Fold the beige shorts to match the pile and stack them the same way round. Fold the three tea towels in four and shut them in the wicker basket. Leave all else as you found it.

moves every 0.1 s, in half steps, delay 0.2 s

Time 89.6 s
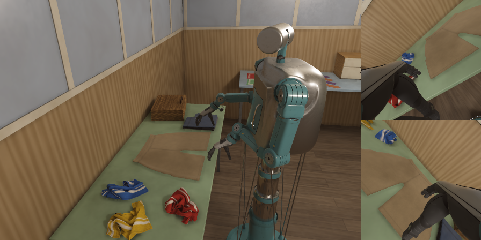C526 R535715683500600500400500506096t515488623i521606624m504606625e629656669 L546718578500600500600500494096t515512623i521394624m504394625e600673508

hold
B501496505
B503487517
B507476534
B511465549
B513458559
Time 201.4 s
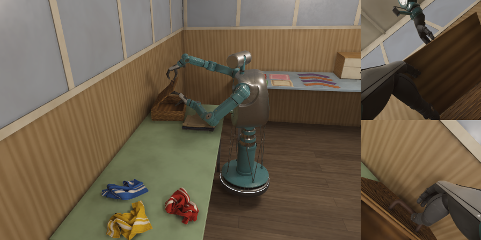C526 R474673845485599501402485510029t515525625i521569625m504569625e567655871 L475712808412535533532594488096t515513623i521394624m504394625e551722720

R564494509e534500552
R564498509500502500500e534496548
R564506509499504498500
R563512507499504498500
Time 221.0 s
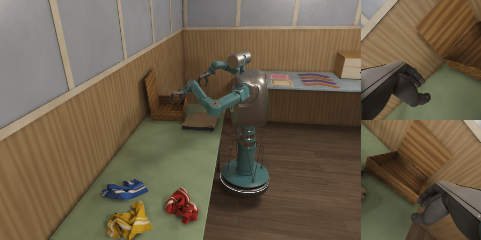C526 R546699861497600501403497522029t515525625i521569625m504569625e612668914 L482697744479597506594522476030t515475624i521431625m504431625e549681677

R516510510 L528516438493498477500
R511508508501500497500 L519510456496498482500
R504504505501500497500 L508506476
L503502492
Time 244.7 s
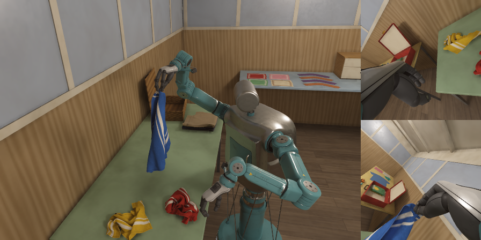C526 R469599547464582456447443437000t511543624i520541622m505554627e500629631 L519701457499600500590501543030t515475624i521431625m504431625e608679451

hold
hold
hold
hold
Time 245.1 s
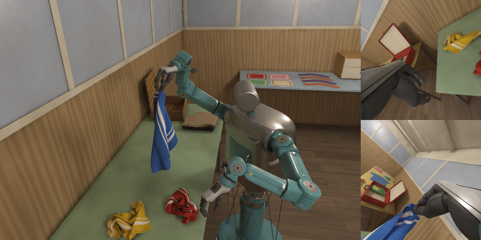C526 R469599547464582456447443437000t511543624i520541622m505554627e500629631 L519701457499600500590501543030t515475624i521431625m504431625e608679451

hold
hold
hold
hold
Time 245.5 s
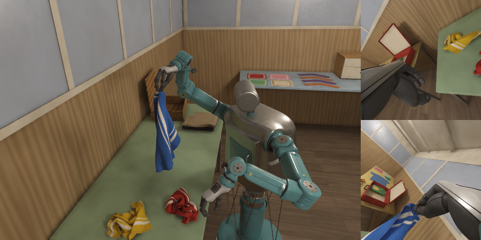C526 R469599547464582456447443437000t511543624i520541622m505554627e500629631 L519701457499600500590501543030t515475624i521431625m504431625e608679451

hold
hold
hold
hold
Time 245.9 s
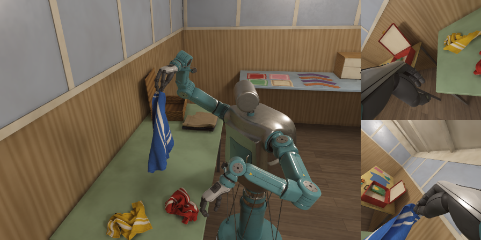C526 R469599547464582456447443437000t511543624i520541622m505554627e500629631 L519701457499600500590501543030t515475624i521431625m504431625e608679451

hold
hold
hold
hold
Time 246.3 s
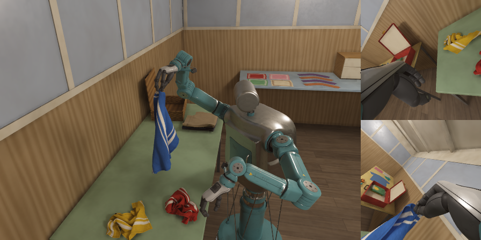C526 R469599547464582456447443437000t511543624i520541622m505554627e500629631 L519701457499600500590501543030t515475624i521431625m504431625e608679451

hold
hold
hold
hold
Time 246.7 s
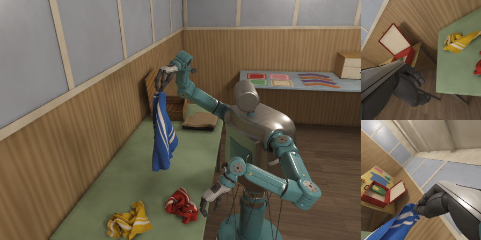C526 R469599547464582456447443437000t511543624i520541622m505554627e500629631 L519701457499600500590501543030t515475624i521431625m504431625e608679451

hold
hold
B499499495
B496498484
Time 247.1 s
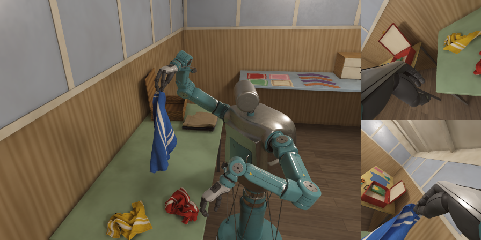C526 R469599547464582456447443437000t511543624i520541622m505554627e500629631 L519701457499600500590501543030t515475624i521431625m504431625e608679451

R499500503 B493496471
B491494458
B488493448
B486492439
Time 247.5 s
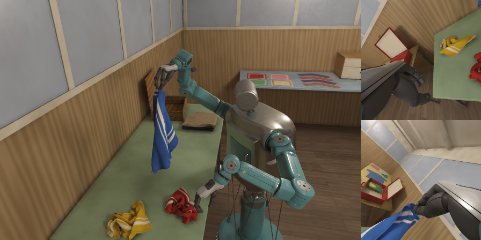C526 R468599558461582459443443440000t511543624i520541622m505554627e503629637 L512701465499600500593501537030t515475624i521431625m504431625e603679453

B485491433
B484490429
B483490427
B483491428
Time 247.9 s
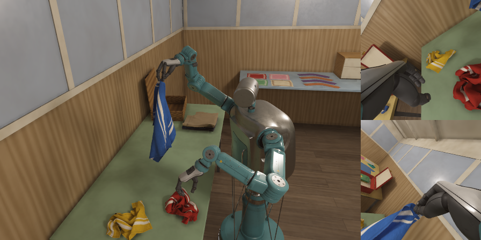C526 R468599592453582467433443453000t511543624i520541622m505554627e517629661 L494701492499600500598501518030t515475624i521431625m504431625e582679462

B484491431
B485492437
B487493445
B490494454
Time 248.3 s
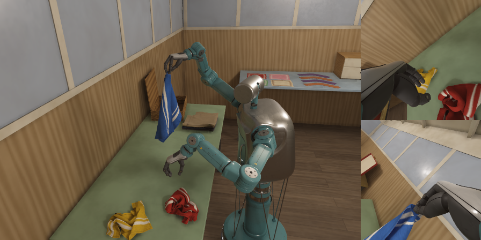C526 R478599629447582478424443469000t511544624i520540621m505555627e541629686 L480701526500600500600500496030t515475624i521431625m504431625e559679477

B493495466
B495497478
B498499491
hold
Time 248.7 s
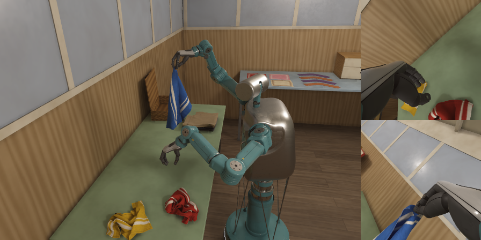C526 R487599649445582485421443479000t511544623i520540621m505555627e559629699 L476701547499600500599501483030t515475624i521431625m504431625e546679490

hold
hold
hold
hold
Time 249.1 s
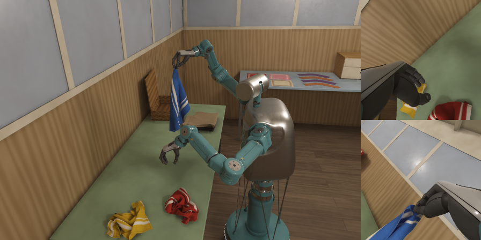C526 R487599650445582485421443479000t511544623i520540621m505555627e561629700 L475702547499600500598501482030t515475624i521431625m504431625e545679491

hold
hold
hold
hold
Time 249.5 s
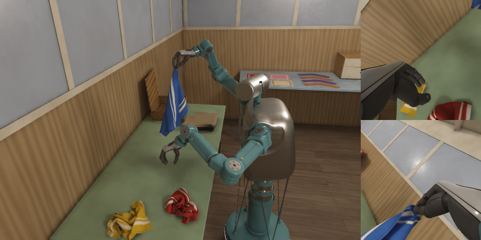C526 R487599650445582485421443479000t511544623i520540621m505555627e561629700 L475701548499600500598501482030t515475624i521431625m504431625e545679491

hold
hold
hold
hold
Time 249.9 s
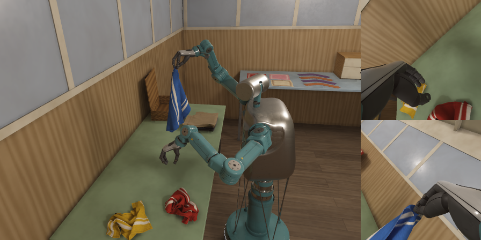C526 R487599650445582485421443479000t511544623i520540621m505555627e561629700 L475701548499600500598501482030t515475624i521431625m504431625e545679491

hold
hold
hold
hold
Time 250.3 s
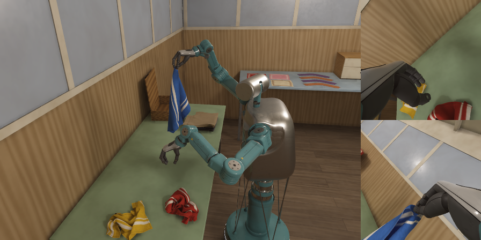C526 R487599650445582485421443479000t511544623i520540621m505555627e561629700 L475701548499600500598501482030t515475624i521431625m504431625e545679491

hold
hold
hold
hold
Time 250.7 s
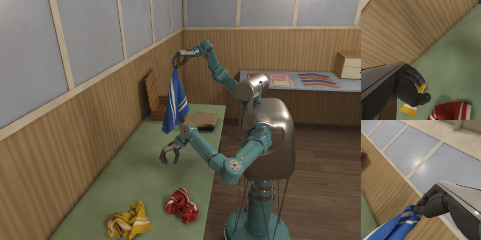C526 R487599650445582485421443479000t511544623i520540621m505555627e561629700 L475701548499600500598501482030t515475624i521431625m504431625e545679491

hold
hold
hold
hold
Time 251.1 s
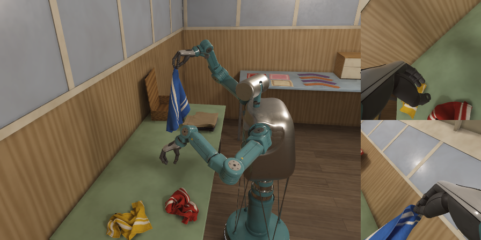C526 R487599650445582485421443479000t511544623i520540621m505555627e561629700 L475701548499600500598501482030t515475624i521431625m504431625e545679491

hold
hold
hold
hold
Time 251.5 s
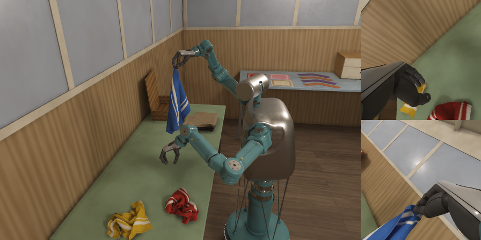C526 R487599650445582485421443479000t511544623i520540621m505555627e561629700 L475701548499600500598501482030t515475624i521431625m504431625e545679491

hold
hold
hold
hold
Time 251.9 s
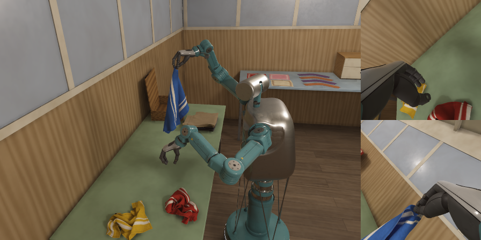C526 R487599650445582485421443479000t511544623i520540621m505555627e561629700 L475701548499600500598501482030t515475624i521431625m504431625e545679491

hold
hold
hold
hold
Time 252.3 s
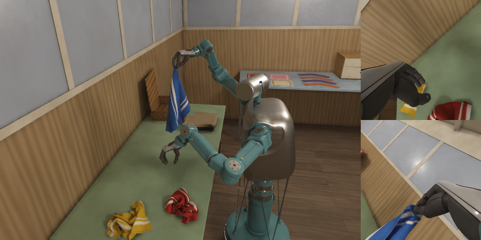C526 R487599650445582485421443479000t511544623i520540621m505555627e561629700 L475701548499600500598501482030t515475624i521431625m504431625e545679491

hold
hold
hold
hold
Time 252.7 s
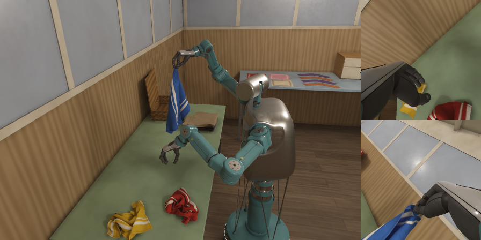C526 R487599650445582485421443479000t511544623i520540621m505555627e561629700 L475701548499600500598501482030t515475624i521431625m504431625e545679491

hold
hold
hold
hold
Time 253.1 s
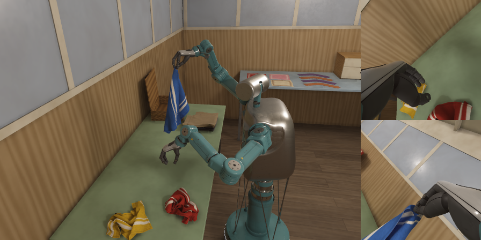C526 R487599650445582485421443479000t511544623i520540621m505555627e561629700 L475701548499600500598501482030t515475624i521431625m504431625e545679491

hold
hold
hold
hold
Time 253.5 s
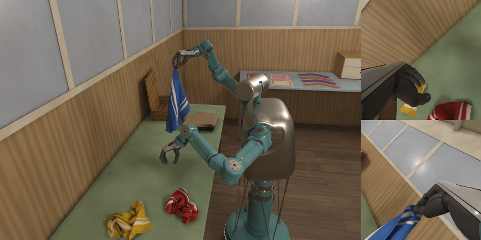C526 R487599650445582485421443479000t511544623i520540621m505555627e561629700 L475701548499600500598501482030t515475624i521431625m504431625e545679491

hold
hold
hold
hold
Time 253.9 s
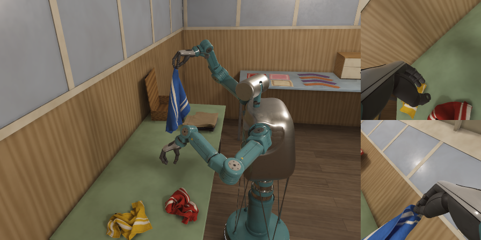C526 R487599650445582485421443479000t511544623i520540621m505555627e561629700 L475701548499600500598501482030t515475624i521431625m504431625e545679491

hold
hold
hold
hold
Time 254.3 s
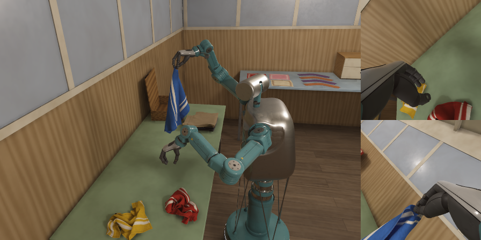C526 R487599650445582485421443479000t511544623i520540621m505555627e561629700 L475701548499600500598501482030t515475624i521431625m504431625e545679491

hold
hold
hold
hold
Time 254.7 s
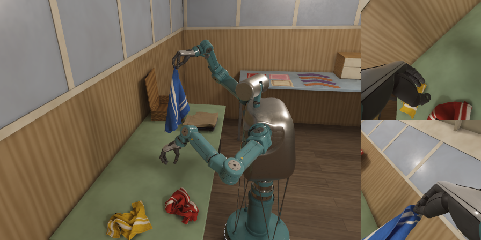C526 R487599650445582485421443479000t511544623i520540621m505555627e561629700 L475701548499600500598501482030t515475624i521431625m504431625e545679491

hold
hold
hold
hold
hold
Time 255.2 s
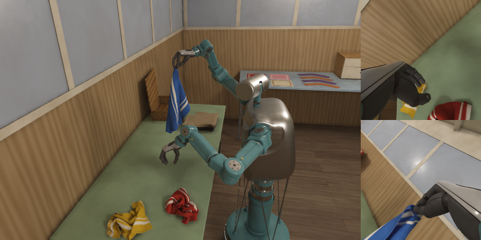C526 R487599650445582485421443479000t511544623i520540621m505555627e561629700 L475701548499600500598501482030t515475624i521431625m504431625e545679491

hold
hold
hold
hold
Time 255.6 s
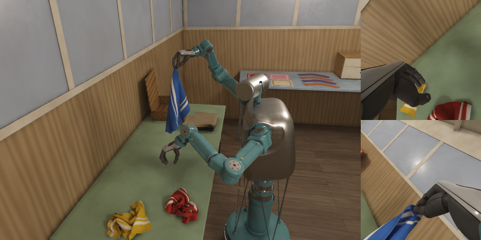C526 R487599650445582485421443479000t511544623i520540621m505555627e561629700 L475701548499600500598501482030t515475624i521431625m504431625e545679491

hold
hold
hold
hold
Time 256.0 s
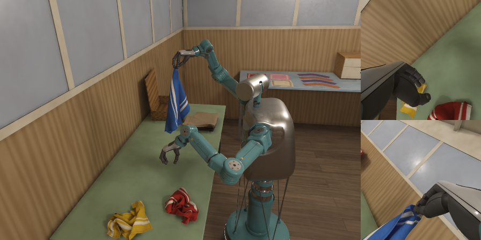C526 R487599650445582485421443479000t511544623i520540621m505555627e561629700 L475701548499600500598501482030t515475624i521431625m504431625e545679491

hold
hold
hold
hold
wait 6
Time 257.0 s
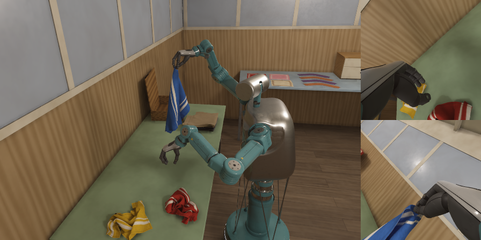C526 R487599650445582485421443479000t511544623i520540621m505555627e561629700 L475701548499600500598501482030t515475624i521431625m504431625e545679491

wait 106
R502504499500496500500 L500496504504502498500t500503500i500497500m500497500
R504508500500490500500 L499494512509502496500
R505512502500486500500 L498490519513504496500
R505516502500482500500 L499486525517506494500
R507516501500480500500 L498486528518506491500
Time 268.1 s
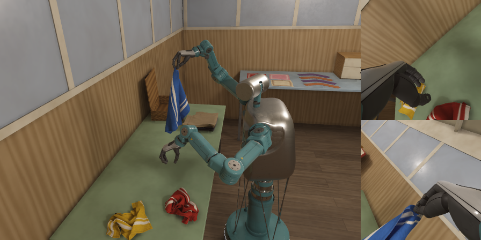C526 R488600650445582484421443477000t511544623i520540621m505555627e561630701 L476701549501600503598500481034t515477624i521429625m504429625e545679492

R507516501500480500500 L497486526520506490500
R507518501502478499500 L497486526521506492500
R508518498502478499500 L497486526519506493500
R509516500499480498500 L498488528518506491500
